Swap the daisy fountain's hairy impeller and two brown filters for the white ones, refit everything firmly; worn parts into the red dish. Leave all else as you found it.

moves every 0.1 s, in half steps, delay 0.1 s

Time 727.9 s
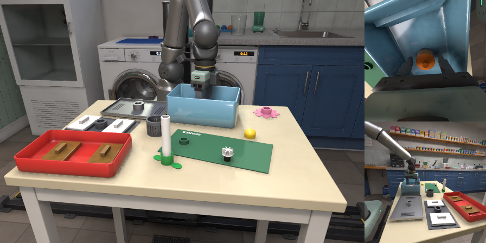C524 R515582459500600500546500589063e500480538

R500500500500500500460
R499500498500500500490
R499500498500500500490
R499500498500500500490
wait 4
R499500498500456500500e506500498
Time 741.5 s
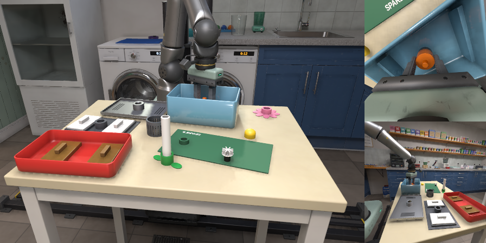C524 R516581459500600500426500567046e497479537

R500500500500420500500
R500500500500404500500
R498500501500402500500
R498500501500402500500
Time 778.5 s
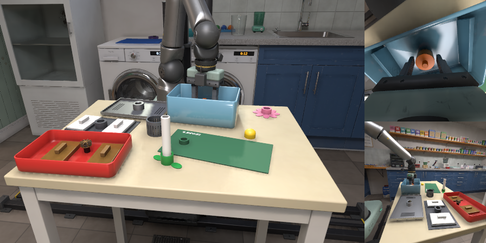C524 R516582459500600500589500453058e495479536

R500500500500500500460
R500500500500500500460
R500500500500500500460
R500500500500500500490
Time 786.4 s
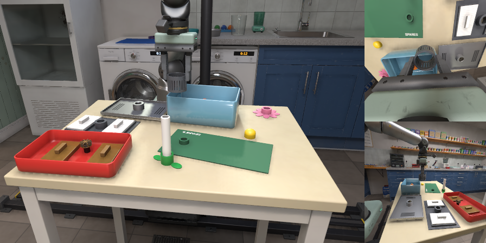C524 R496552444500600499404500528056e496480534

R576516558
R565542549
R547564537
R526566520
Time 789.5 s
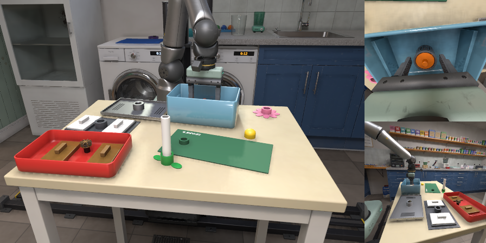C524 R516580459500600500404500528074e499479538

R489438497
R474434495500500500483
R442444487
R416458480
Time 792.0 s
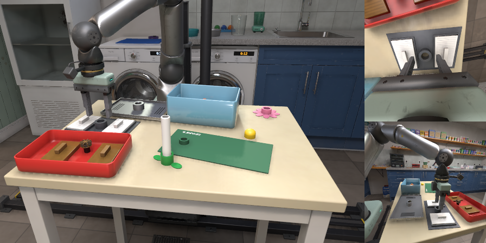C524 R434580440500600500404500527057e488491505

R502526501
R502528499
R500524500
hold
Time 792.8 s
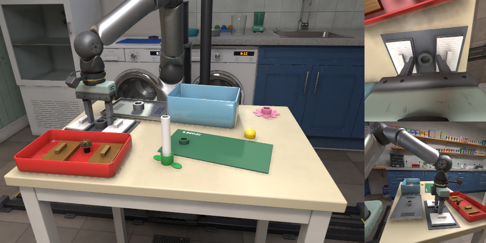C524 R434586440500600500404500527051e488492503

R500498500500500500490
R500500500498500501490
R500500500498500501490
hold
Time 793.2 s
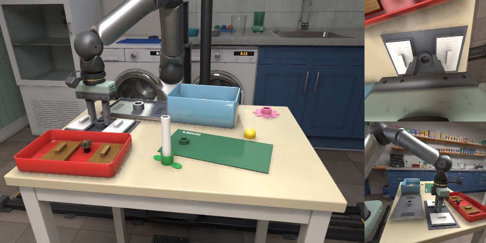C524 R434586440500600500404500528037e488492504

hold
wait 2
R500476500e507496504
R502450499
R511424501
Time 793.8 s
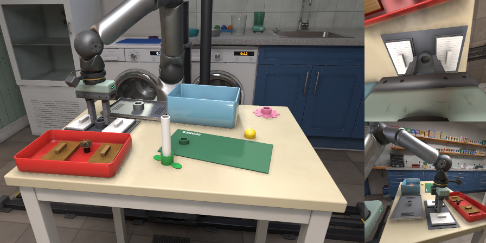C524 R434584440500600500404500528037e489491504

R518408505
R538408508
R558420513
R578446518
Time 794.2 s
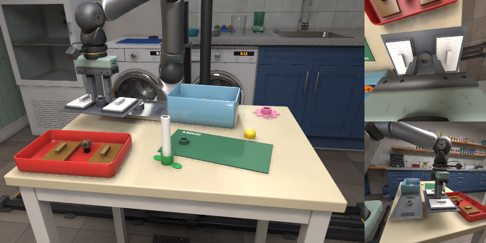C524 R438566441500600499404500528037e490486513

R593472522
R601490522
R602496524
R602500524502500499500
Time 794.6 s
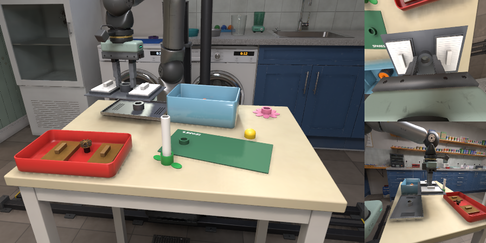C524 R458558446500600499404500528037e492481528

R600500524
R602498524
R602498524
R602500524
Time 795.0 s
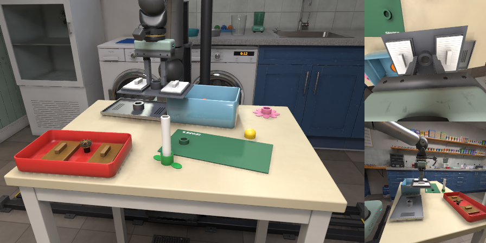C524 R481558451499600500404500528037e490478539

R600500524
R599500523
R597506521
R578516518
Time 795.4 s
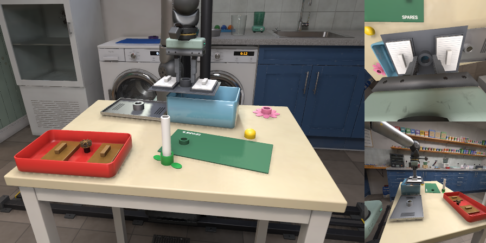C524 R503558456500600500404500528037e489477543

R551520513
R526514505
hold
hold
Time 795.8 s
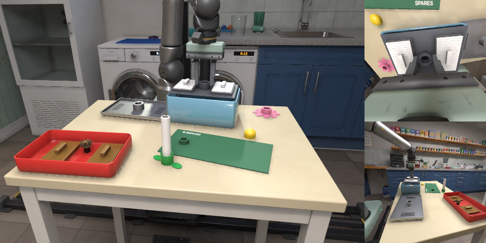C524 R516562459500600500404500528037e491478543

hold
R498504501500498500500
R498510501
R500512500
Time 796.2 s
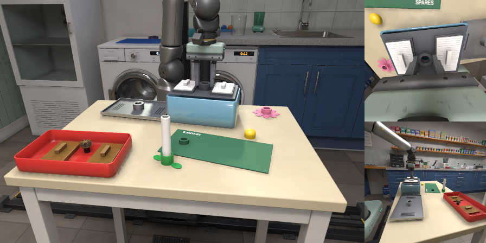C524 R516563459500600500404500527037e491478543

R500514500
R500524500
R500532500
R500532500
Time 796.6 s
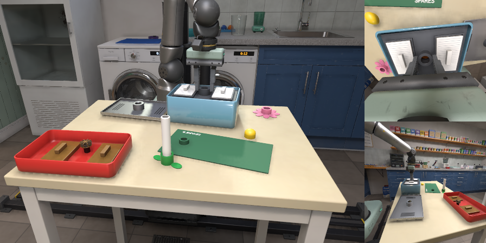C524 R516567459500600500404500527037e492478542

R500524500
R500514500
hold
hold
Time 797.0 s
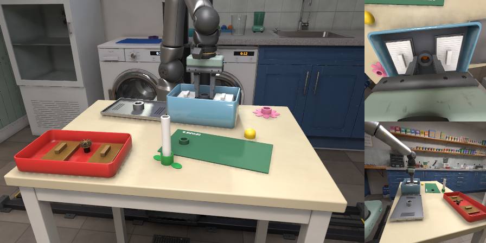C524 R516572459500600500404500527037e494478540

hold
R500500500500500500517
hold
hold
hold
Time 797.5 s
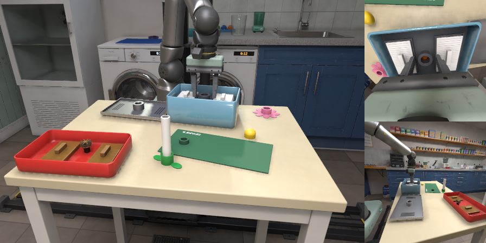C524 R516572459500600500404500527054e494478540

R499490496
R495470489
R487458468500500500486e516504491
R475458438
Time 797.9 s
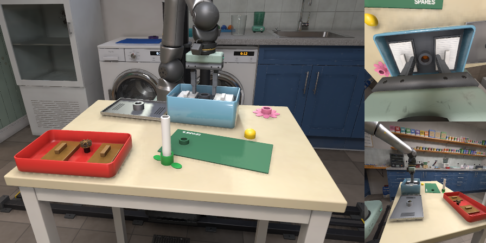C524 R515568457500600500404500527054e494478540

R469468417
R460480407
R460488405
R462490405
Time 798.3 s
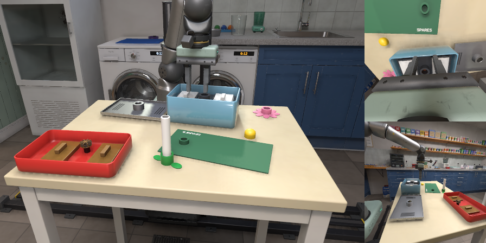C524 R507561439500600500404500527040e503482530

R462488407
R462490407
R460490405
R462490405
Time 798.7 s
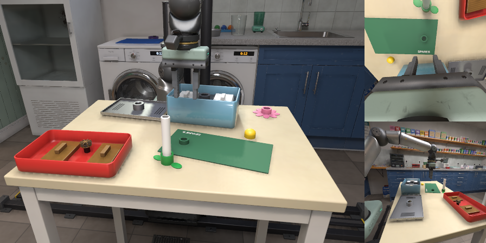C524 R499559418500600501404500527040e508491510

R462490407498502501500
R462488405
R466490414
R473492433
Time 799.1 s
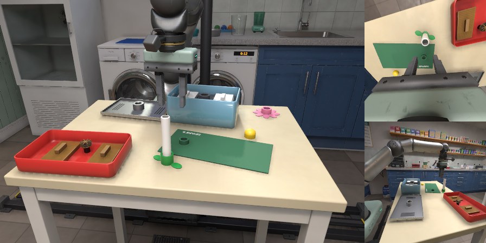C524 R490556397500600500404500528040e503506489

R483494459
R493498483
hold
hold
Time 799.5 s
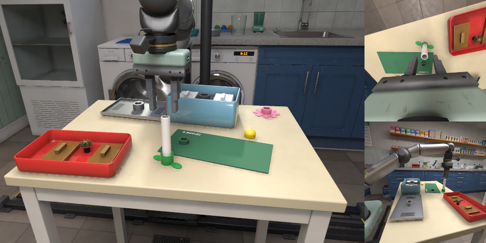C524 R487556390500600500404500528040e496517478

hold
R502520499
R502542501
R504560501
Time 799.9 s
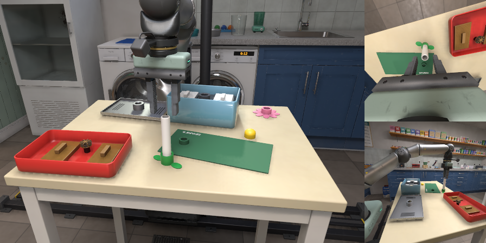C524 R487559390500600500404500528040e497516478

R502566501e524498504
R502560499e521504501
R502544499
R500524500
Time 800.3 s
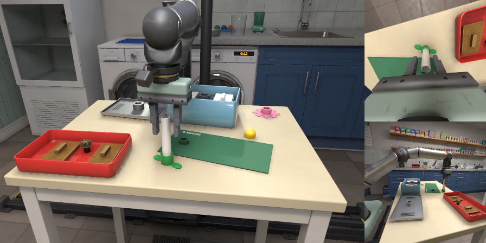C524 R488572390500600500404500528040e501516480

hold
hold
R500500500500500500460
hold
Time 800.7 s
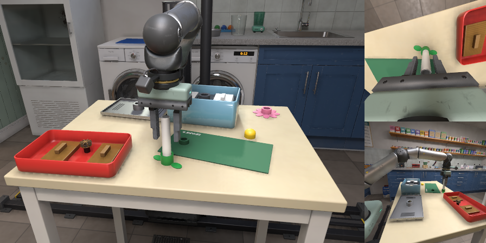C524 R488574390500600500404500528040e502516480

hold
hold
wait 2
R500488500
R500474500
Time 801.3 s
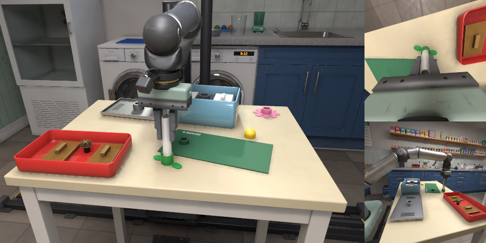C524 R488574390500600500404500528020e502516480

R500454500
R500444500
R500462500
R498488501
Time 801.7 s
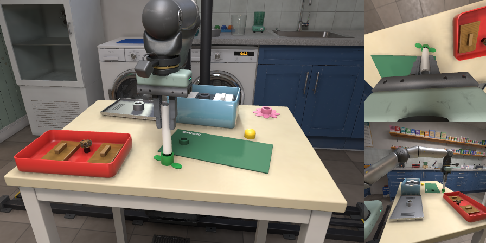C524 R488565390500600500404500528020e500516479

R500500500
hold
R503498503
R508492521
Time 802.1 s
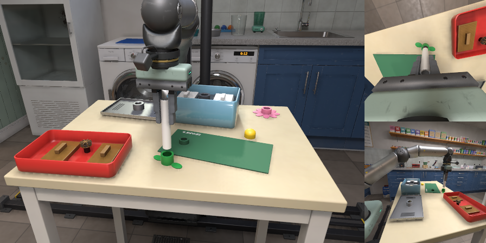C524 R488563390500600500404500528020e499516479

R516482543
R526466565
R532454578
R533446584
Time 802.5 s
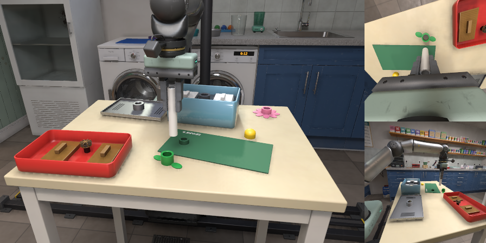C524 R492558401500600499404500528020e504506489

R533444582e518442582
R534448586
R534456588
R535468592
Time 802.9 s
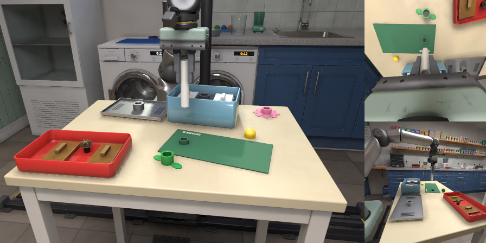C524 R500546420500600499404500528020e507492508

R538482595
R539498597502498499500
R539510597
R538518595
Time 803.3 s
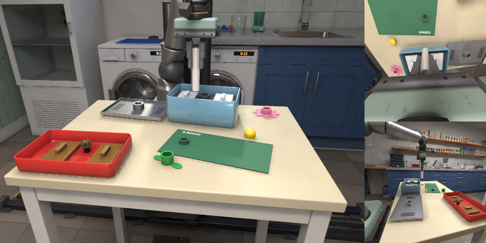C524 R508544441500600500404500527020e502482529

R537524589
R526532563
R514536538
R509524516
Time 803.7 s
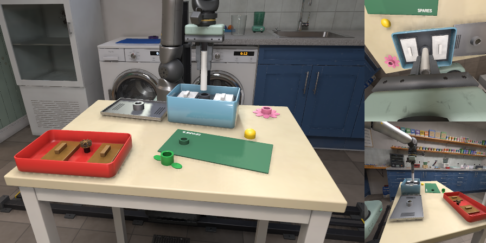C524 R515550458500600500404500527020e490478544

hold
hold
hold
R498506499
R499514498
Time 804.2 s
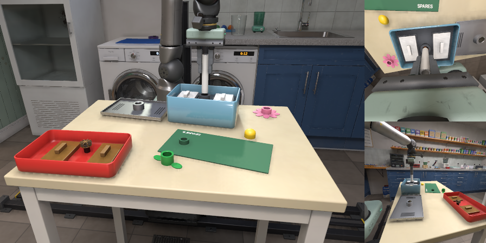C524 R516552459500600500404500527020e489477545

R499516498
R500516500
R500522500
R500530500
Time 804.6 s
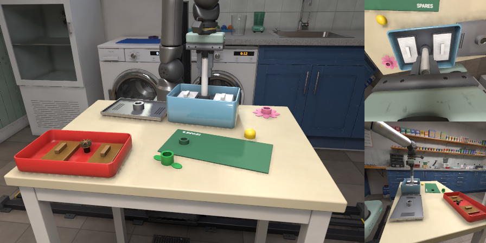C524 R515555459500600500404500527020e490477544

R500528500
R500522500
R500512500
R500504500
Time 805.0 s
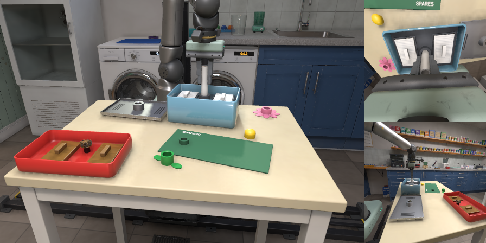C524 R515560459500600500404500527020e491478543

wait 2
R500510500
R500518500
R500524500
R500532500
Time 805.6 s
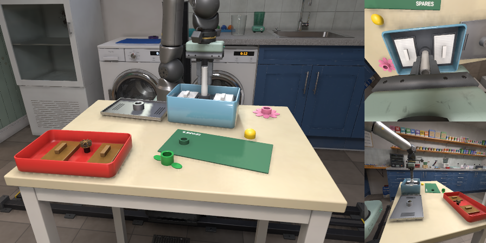C524 R515561459501600500404501527020e492478543

R500532500501500502500
hold
hold
R500518500
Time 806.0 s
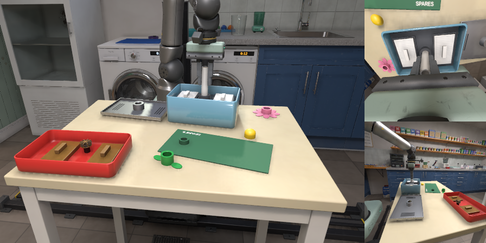C524 R516562459500600499404500527020e492478543

R499508498
R499502498
R499498498
R499496498
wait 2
R499496498502500499517
